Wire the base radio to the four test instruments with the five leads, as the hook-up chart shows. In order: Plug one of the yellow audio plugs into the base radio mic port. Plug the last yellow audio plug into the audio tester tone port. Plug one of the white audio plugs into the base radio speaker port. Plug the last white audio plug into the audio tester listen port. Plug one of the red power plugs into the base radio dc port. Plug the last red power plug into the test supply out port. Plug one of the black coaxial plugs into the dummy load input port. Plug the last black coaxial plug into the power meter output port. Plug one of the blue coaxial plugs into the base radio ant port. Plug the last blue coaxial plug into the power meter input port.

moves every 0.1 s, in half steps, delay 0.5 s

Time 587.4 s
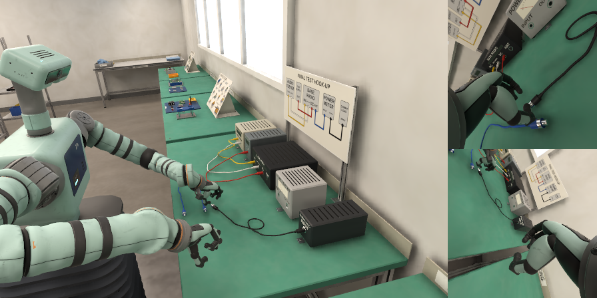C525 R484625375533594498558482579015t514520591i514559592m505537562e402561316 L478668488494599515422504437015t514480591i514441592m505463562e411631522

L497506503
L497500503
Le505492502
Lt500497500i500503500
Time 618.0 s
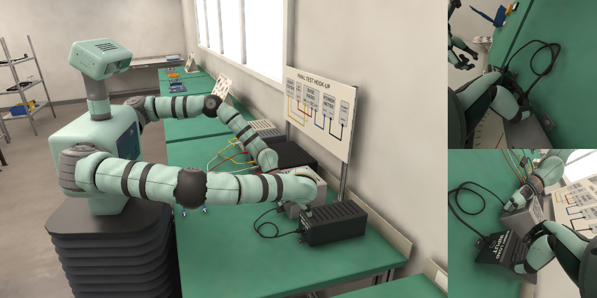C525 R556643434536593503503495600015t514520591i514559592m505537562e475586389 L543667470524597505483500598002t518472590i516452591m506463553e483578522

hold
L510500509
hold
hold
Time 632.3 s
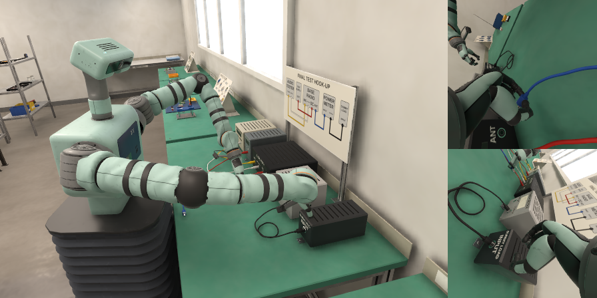C525 R557643434536593503503495600015t514520591i514559592m505537562e475586388 L509664516523597506478500597004t515473590i515452591m506462552e466565572

L522496506
L508496503
hold
hold
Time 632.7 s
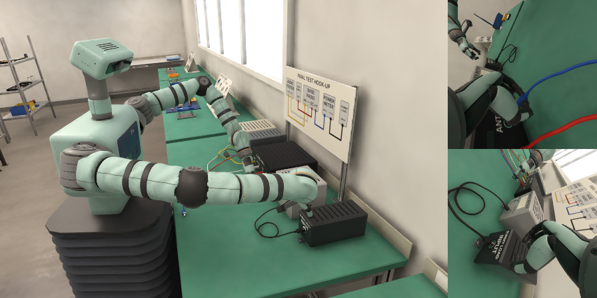C525 R557643434536593503503495600015t514520591i514559592m505537562e475586388 L523666519522598504482500598004t515473590i515452591m506462552e471569567

L499498498
hold
hold
L500496500
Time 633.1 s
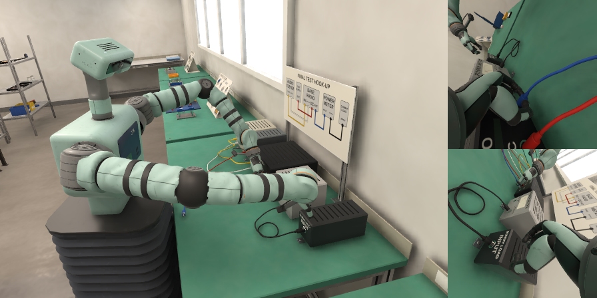C525 R557643434536593503503495600015t514520591i514559592m505537562e475586388 L528666520522597504483500598004t515473590i515452591m506462552e472570566

L502498499
L502498499
L503496501
L503496501
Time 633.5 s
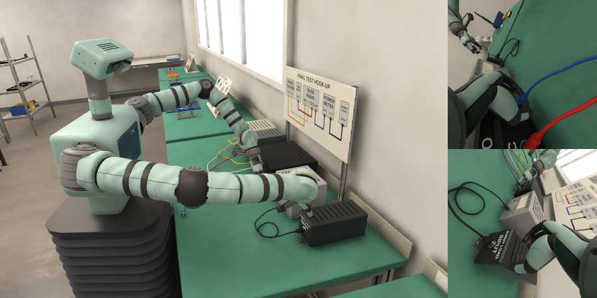C525 R557643434536593503503495600015t514520591i514559592m505537562e475586388 L528666520522597504482500598004t515473590i515452591m506462552e472570566

L502498499
L502496499
L503496501
L504496500
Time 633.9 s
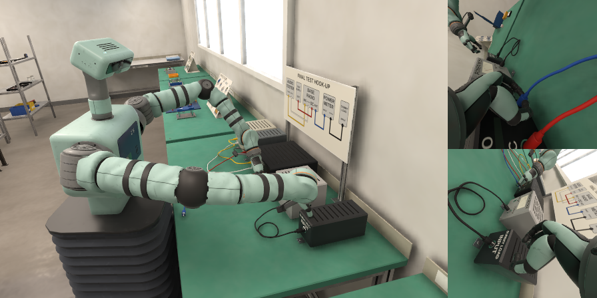C525 R557643434536593503503495600015t514520591i514559592m505537562e475586388 L529666520522597504482500598004t515473590i515452591m506462552e472570565

L504496500
L504496500
hold
hold
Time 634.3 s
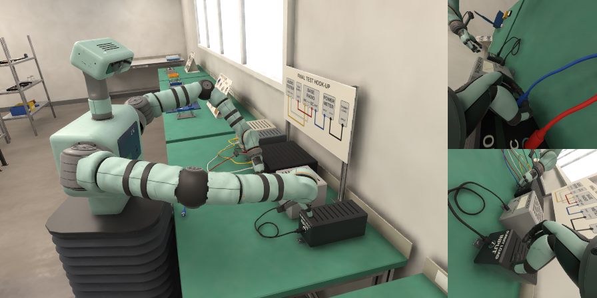C525 R557643434536593503503495600015t514520591i514559592m505537562e475586388 L530666520522597504482500598004t515473590i515452591m506462552e473571565

L503498503t501488495i503512492m500500501
L504500505t502483492i504516488
L505498507
L507496508t501482492i504518488
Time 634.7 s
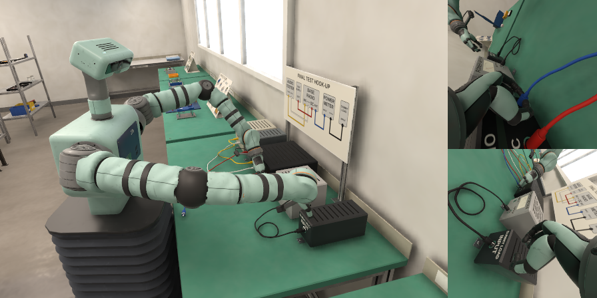C525 R557643434536593503503495600015t514520591i514559592m505537562e475586388 L530666520522597504482500598004t516473590i515452591m506462552e473571564

L509494505
L508492503
L510494503
L512498502
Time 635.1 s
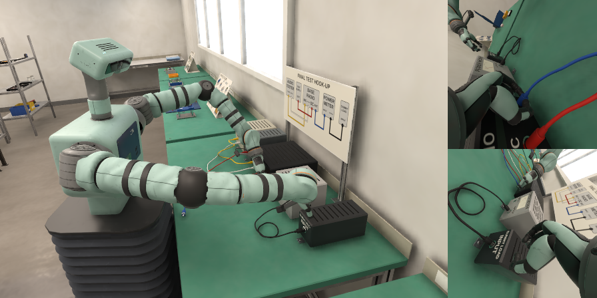C525 R557643434536593503503495600015t514520591i514559592m505537562e475586388 L531666520522597504483500598003t516473590i515452591m506462553e473571564

L512500504
L511500506
L513498510
L510496509
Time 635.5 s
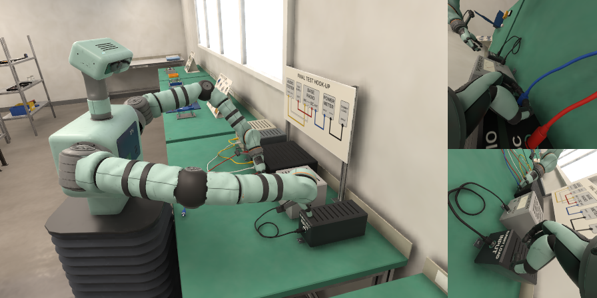C525 R556643434536593503503495600015t514520591i514559592m505537562e475586389 L531666521522597504483500598003t517472590i516451592m506462553e473571564

L509494507
L511494506
L513496506
L511498506t500483490
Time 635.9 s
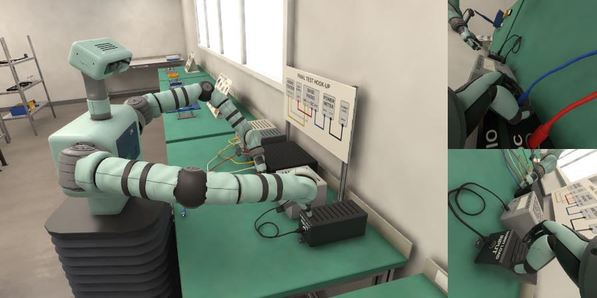C525 R557643434536593503503495600015t514520591i514559592m505537562e475586389 L532666521522598504483500598002t517472590i516451592m506462553e474572563

hold
hold
L503496503
L498496501
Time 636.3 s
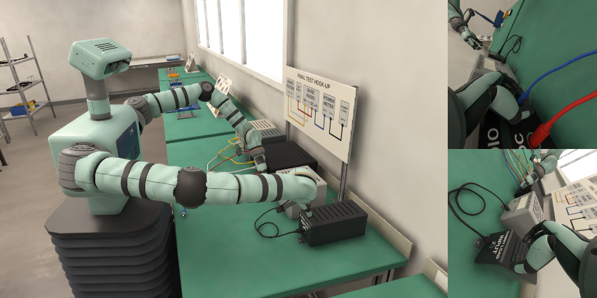C525 R556643434536593503503495600015t514520591i514559592m505537562e475586389 L533666521522597504483500599003t518472590i516451592m506462553e474572563

L494496500
L491496499
L490496497
L490496497
L490496497
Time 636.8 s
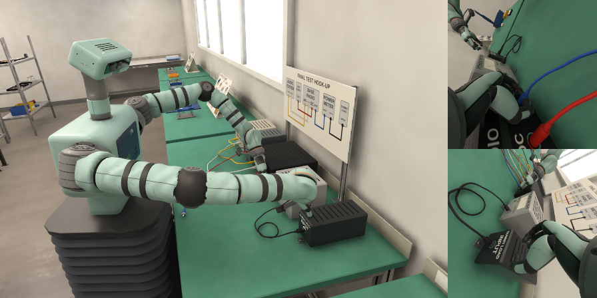C525 R557643434536593503503495600015t514520591i514559592m505537562e475586389 L532666521522597504483500598002t517472590i516451592m506462553e473572563

hold
hold
L500496500
L507496502
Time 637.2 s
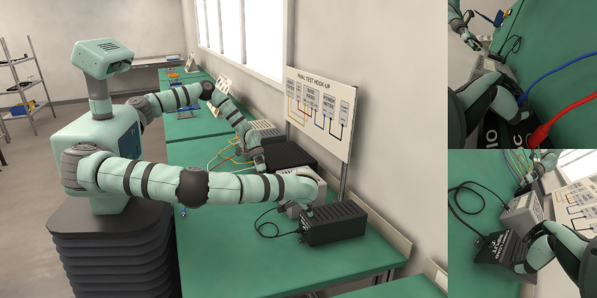C525 R557644434535593503503495600015t514520591i514559592m505537562e475586388 L532666521522597504482500598003t515472590i515451592m506462553e473571564

hold
L504496500t501487493i503514491
L502496499t500495498i501505498
L498496501t499500500i500499500
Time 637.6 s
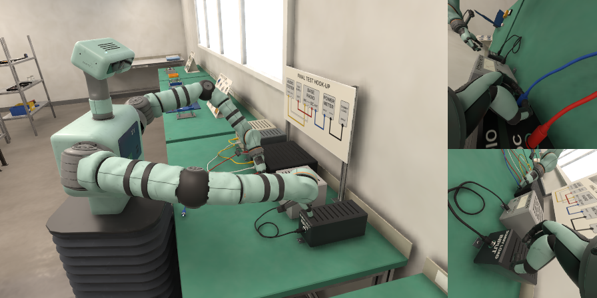C525 R557643434535593503503495600015t514520591i514559592m505537562e475586388 L532666521522597504482500598003t515472590i515451592m506462553e473571564

Lt499501500
L497498499t500502500i500499500
Lt500503500i500499500
L497494499t499506501i499493499m500500501
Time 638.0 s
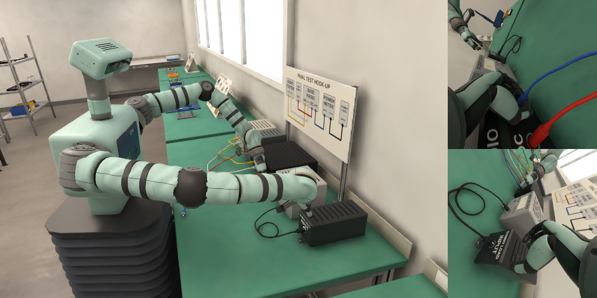C525 R557643434536593503503495600015t514520591i514559592m505537562e475586388 L532666521522597504482500598003t516472590i515451592m506462553e473572563

L498476501499498498500t498509501i499490499m500501504
L496454501t498505500i499493499m500502506
L491430504500496494500t499501500m500501506
L487414505497494488500m500500505
L487424505493496488500i500501500m500500504
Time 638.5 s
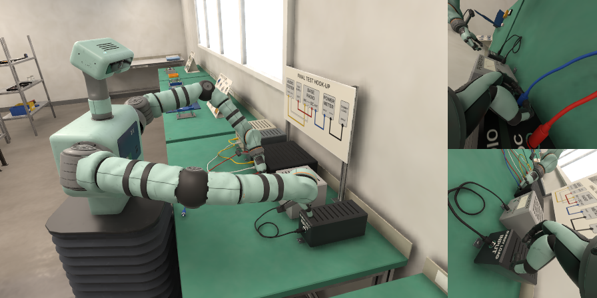C525 R557643434536593503503495600015t514520591i514559592m505537562e475586388 L532666521522597504482500598007t516475590i515448592m506462553e473571564

L489446504493498488500
L494470502494498491500
L498486501
L500494500
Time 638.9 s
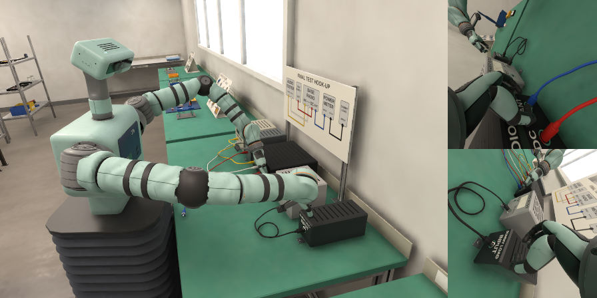C525 R557643434535593503503495600015t514520591i514559592m505537562e475586388 L532655521526596504480501598016t514481591i514440591m506464559e468560568

hold
hold
hold
L480492493502510499500
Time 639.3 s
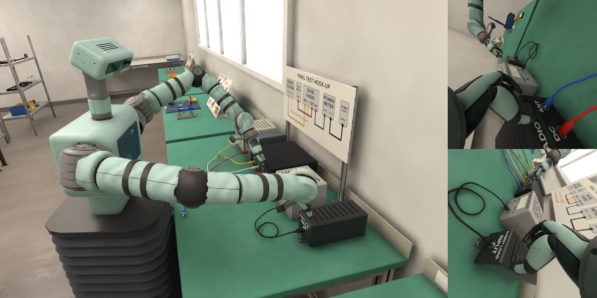C525 R557643434536593503503495600015t514520591i514559592m505537562e475586388 L530645522533594500478508597015t514480591i514441591m506464562e464557573

L464490484501520497500
L450490477503526497500
L441492472506532498500
L439490470508534499500
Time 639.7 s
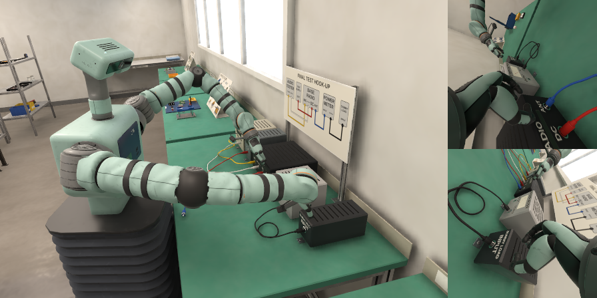C525 R557643434536593503503495600015t514520591i514559592m505537562e475586388 L530645522533594500478508597015t514480591i514441591m506464562e464557573

L439490470509534501500
L438492469512534502500
L438494469512534502500
L439496470510534503500
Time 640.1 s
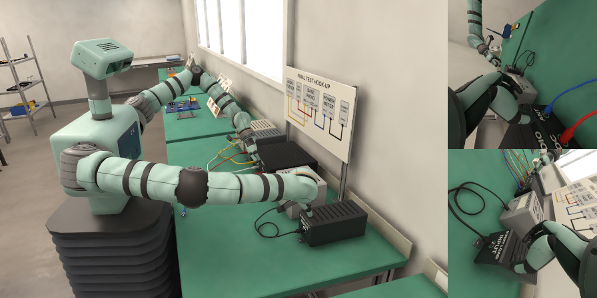C525 R557643434536593503503495600015t514520591i514559592m505537562e475586388 L522643518535594497494506600015t514480591i514441591m506464562e461555574

L439498470510534503500
L436498469510534503500
L436500469508536503500
L437500471507536502500
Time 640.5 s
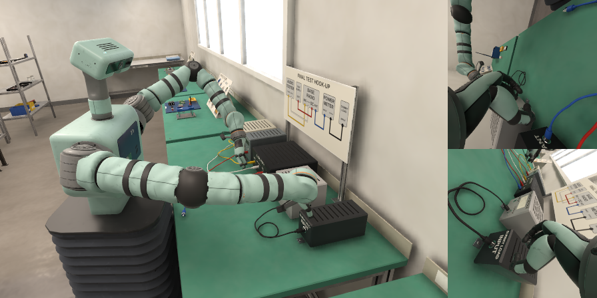C525 R557643434536593503503495600015t514520591i514559592m505537562e475586388 L509642512534594495519498598015t514480591i514441591m506464562e461549571

L437502471507534502500
L437504471507534502500
L439506470507534502500
L439506470507534502500
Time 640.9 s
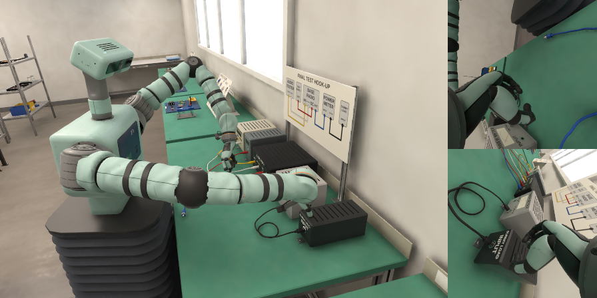C525 R557643434536593503503495600015t514520591i514559592m505537562e475586388 L496642506532595493544492590015t514480591i514441591m506464562e463544566

L437508471507534502500
L437510471504536500500
L439510470504536500500
L440510472504534500500
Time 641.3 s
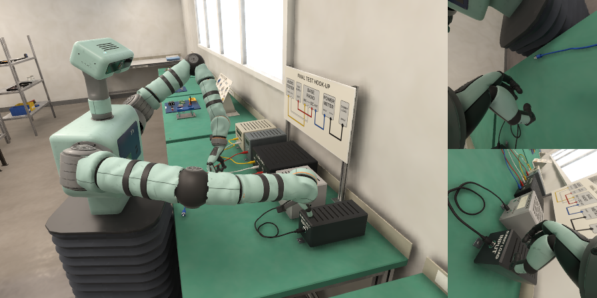C525 R557643434536593503503495600015t514520591i514559592m505537562e475586388 L482643499529595490566488574015t514480591i514441591m506464562e465541558

L438512473504534500500
L438516473504534499500
L440516472504534499500
L440516472504534499500
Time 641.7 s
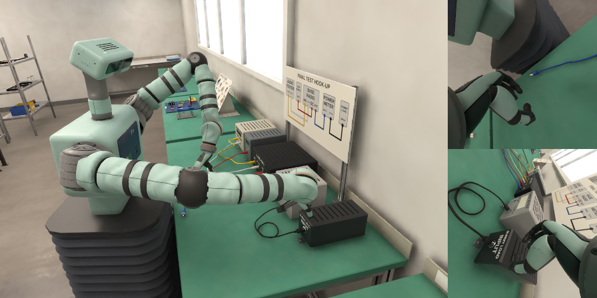C525 R557643434536593503503495600015t514520591i514559592m505537562e475586388 L469646493526596487583485553015t514480591i514441591m506464562e469540547

L443516475504532499500
L453512480504526499500
L467508487504518499500
L480504493502510499500
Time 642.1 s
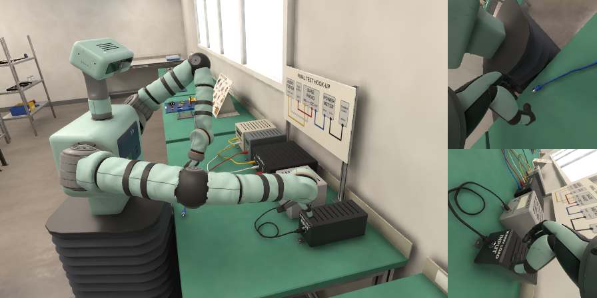C525 R557643434536593503503495600015t514520591i514559592m505537562e475586388 L455650487523596484594483529015t514480591i514441591m506464562e472540531

L491500499500504500500
hold
L499498503
L498498501
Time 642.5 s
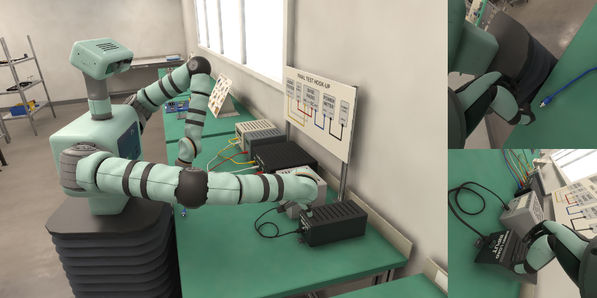C525 R557643434536593503503495600015t514520591i514559592m505537562e475586388 L445653481520596483598481508015t514480591i514441591m506464562e472541516

hold
L498502501499502503500
L506516504497504508500
L514536507493504516500
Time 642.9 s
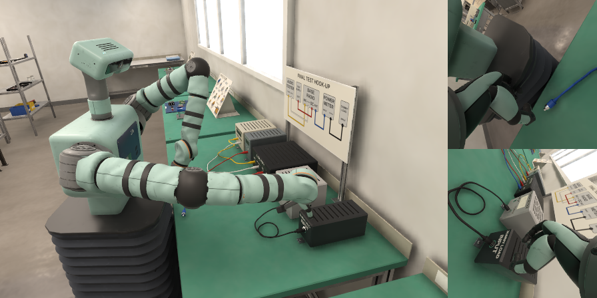C525 R557643434536593503503495600015t514520591i514559592m505537562e475586389 L443654481520597483598481504015t514480591i514441591m506464562e472541514

L522558511493506520500
L522570513493506520500
L512564508493504516500
L501550504496504510500
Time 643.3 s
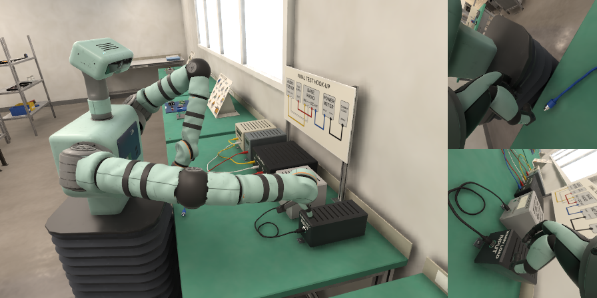C525 R557643434536593503503495600015t514520591i514559592m505537562e475586388 L443656481517597482599484503015t514480591i514441591m506464562e474544517

L498532501
L497520499
hold
L498500501
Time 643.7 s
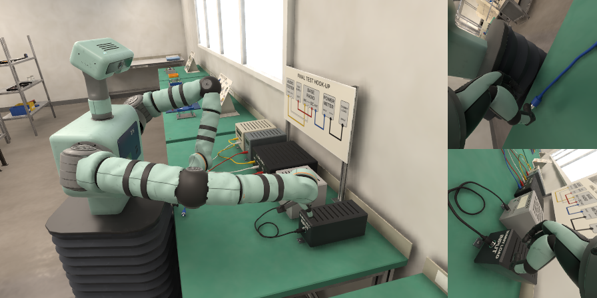C525 R557644434535593503503495600015t514520591i514559592m505537562e475586388 L447670482501597476600499500015t514480591i514441591m506464562e482565527

hold
Lt500498500i500503500
Lt500496499i500505500
hold
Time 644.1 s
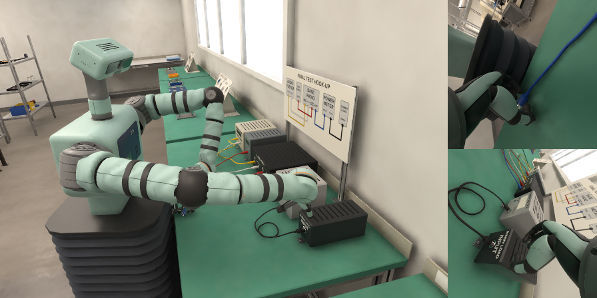C525 R557643434536593503503495600015t514520591i514559592m505537562e475586388 L447675482499597475600500498015t514480591i514441591m506464562e482571527

Lt500496500i500505500
Li500505500
Li500505500
Lt500498500i500505500
Lt500501500i500501500
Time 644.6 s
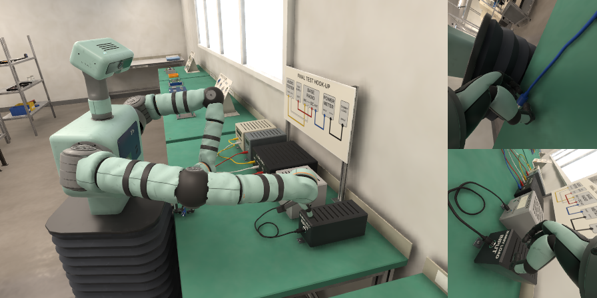C525 R557643434536593503503495600015t514520591i514559592m505537562e475586388 L447675482499597475600500499010t514477590i515445591m506464562e482571527

Lt501497498i501503498m500500499
Lt501493496i501507495m500500497
Lt501490495i502509494
Lm500500497
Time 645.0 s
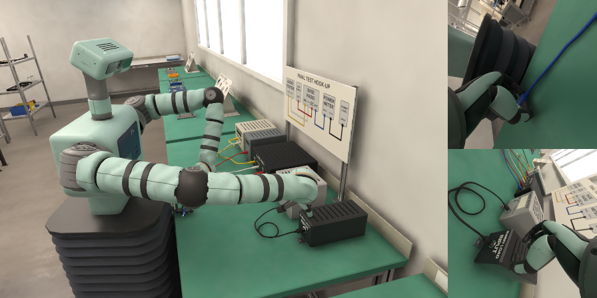C525 R557643434536593503503495600015t514520591i514559592m505537562e475586388 L447675482499597475600500499005t514475591i515450592m506464562e482571527

Lt501491497i502510496m500500497
Lt501491497
Lm500500497
Li501510494
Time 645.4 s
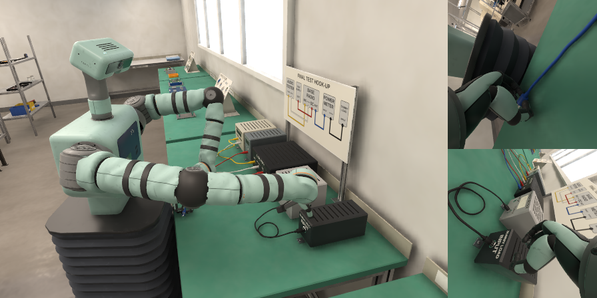C525 R557643434536593503503495600015t514520591i514559592m505537562e475586388 L447675482499597475600500499004t515474589i515451591m506464560e482571527

hold
L499498503m500500498
hold
hold
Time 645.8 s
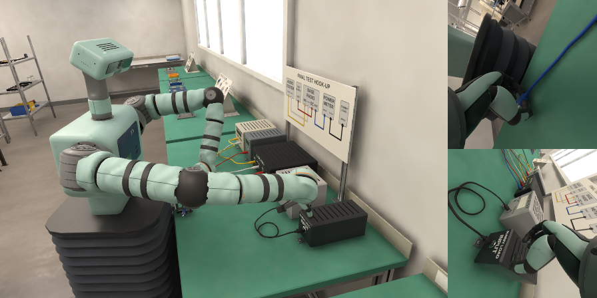C525 R557643434536593503503495600015t514520591i514559592m505537562e475586388 L447675482499597475600500499003t514473590i516452592m506464557e482571527

Lm500499498
hold
hold
L498478501
L498458501501498497500
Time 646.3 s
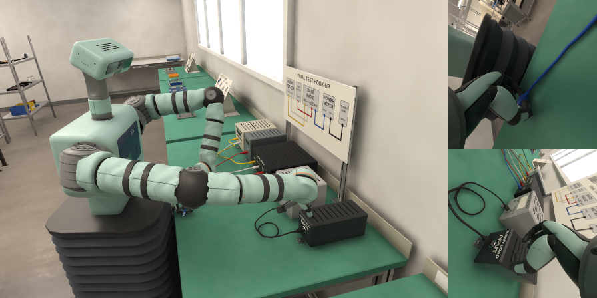C525 R557643434536593503503495600015t514520591i514559592m505537562e475586388 L447675483499597475600500499003t514473590i515452592m506463554e482571527

L503452501503488492500
L509452501504478488500
L518454502504470488500
L524460501504466488500
L533466502502464488500
L539470502499464492500
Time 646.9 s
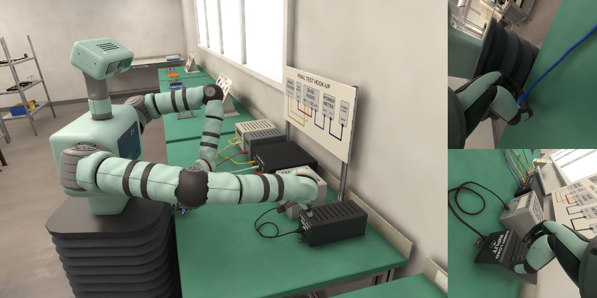C525 R557643434536593503503495600015t514520591i514559592m505537562e475586388 L448670483502597476600498501003t514473590i515452592m506463553e481563527

L542474503497464497500
L544474502496464500500
L544476502494464502500
L544478502493464503500
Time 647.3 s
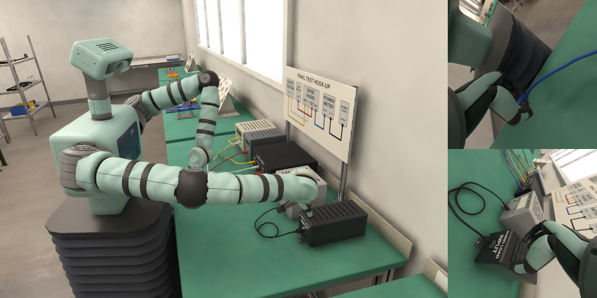C525 R557643434536593503503495600015t514520591i514559592m505537562e475586388 L453661483516597481597489524003t514473590i515452592m506463553e478552530

L546482503490464502500
L546484503492464501500
L546488503492464501500
L548494502492464501500
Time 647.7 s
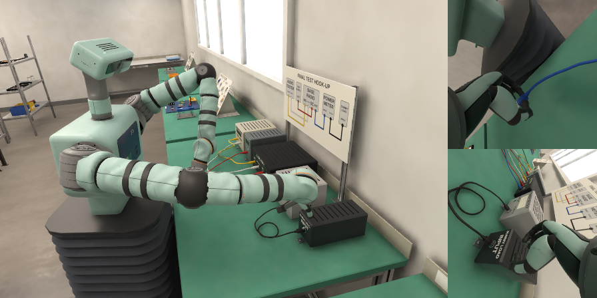C525 R557643434536593503503495600015t514520591i514559592m505537562e475586388 L463655483523596484586488550003t514473590i515452592m506463553e475549540

L548498502490464502500
L548502502490464502500
L546506503490464502500
L546510501492464501500
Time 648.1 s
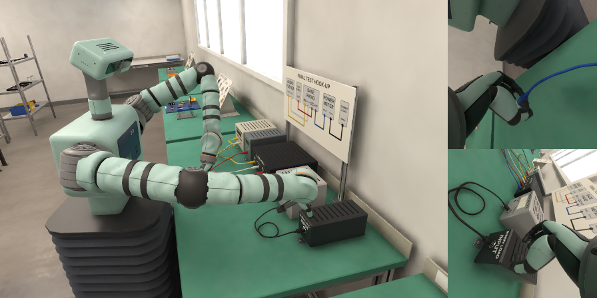C525 R557643434536593503503495600015t514520591i514559592m505537562e475586388 L474652484525596485569493572003t514473590i515452592m506463553e474550550

L546512501492464501500
L546516501493464503500
L544518502495462504500
L543516500500462504500
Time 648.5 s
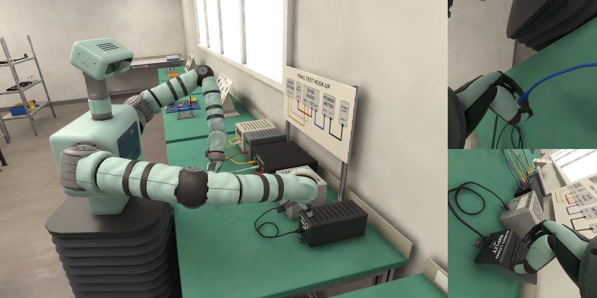C525 R557643434536593503503495600015t514520591i514559592m505537562e475586388 L485652484527595486547500588003t514473590i515452592m506463553e473556557

L543516500502464506500
L544518498504464505500
L542516498506464504500
L542514498508466503500
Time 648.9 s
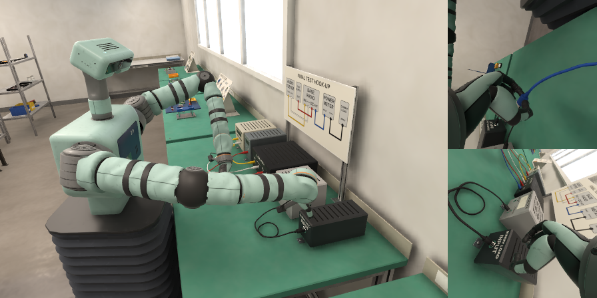C525 R557643434536593503503495600015t514520591i514559592m505537562e475586388 L496656485528595488521506598003t514473590i515452592m506463553e474563559

L538514498507478502500
L531512496504490500500
L520506496
L511502500
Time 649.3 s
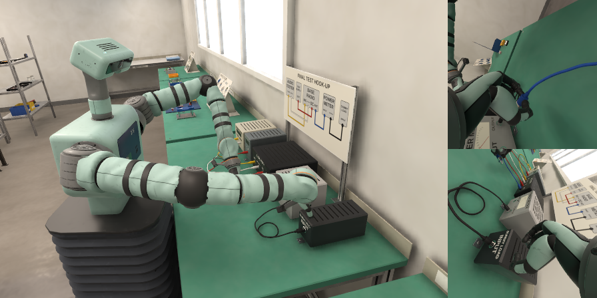C525 R557643434536593503503495600015t514520591i514559592m505537562e475586388 L506661485525597498492504600003t514473590i515452592m506463553e477565554

L504500500
hold
hold
hold
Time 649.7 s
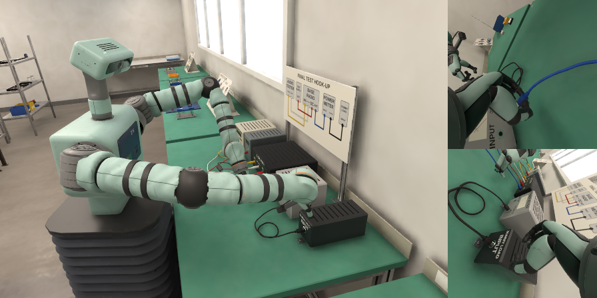C525 R557643434536593503503495600015t514520591i514559592m505537562e475586388 L514664485523597505478500598003t514473590i515452592m506463553e479565547

L500498500
hold
L498496501
hold
hold
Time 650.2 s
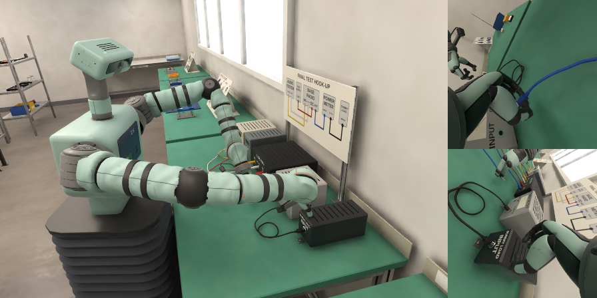C525 R557643434536593503503495600015t514520591i514559592m505537562e475586388 L516665484523597505478500598003t514473590i515452592m506463553e479566547

hold
L519498505
L545500510500502500500
L562502516498504501500
L571502517499504503500
L562500514
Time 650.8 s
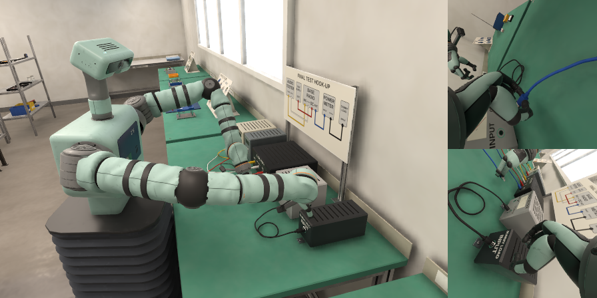C525 R557643434536593503503495600015t514520591i514559592m505537562e475586388 L516665485523597505478500598003t514473590i515452592m506463553e479566547

L543498511
L522496506
L508496503t502491497i502510493
hold
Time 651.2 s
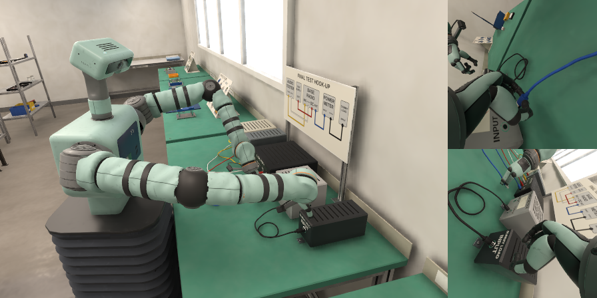C525 R557643434536593503503495600015t514520591i514559592m505537562e475586388 L527666487522597504480500598003t514473590i515452592m506463553e480569543

hold
hold
L500496500
L501496502
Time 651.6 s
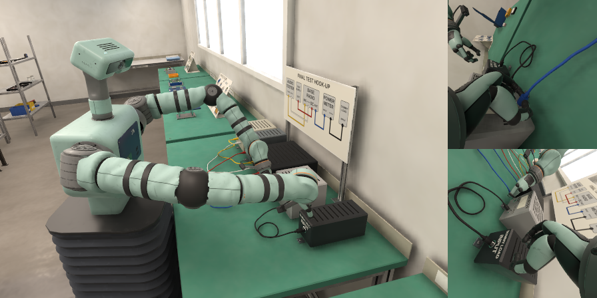C525 R557643434536593503503495600015t514520591i514559592m505537562e475586388 L535666489522598504481500598003t514473590i515452592m506463553e481571541

L501496502500502500500
L503498501
L503498501
L503496501
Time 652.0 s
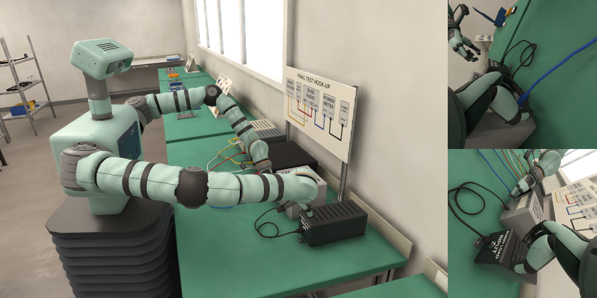C525 R557643434536593503503495600015t514520591i514559592m505537562e475586388 L536666489522597504481500598004t515474590i515452591m506463553e481572541

L503496501
L503496503
L503496503
L506496504
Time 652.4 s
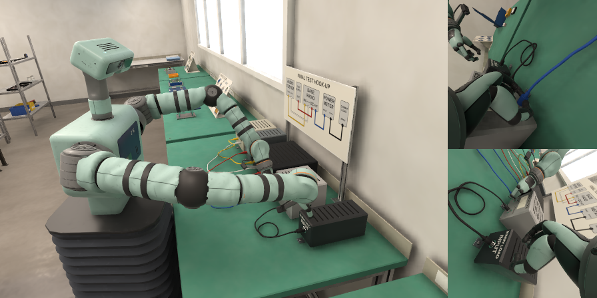C525 R557643434536593503503495600015t514520591i514559592m505537562e475586388 L537666489522597504482500598004t515474590i515452591m506463553e481572541

hold
hold
hold
L504498505t501486493i503514490
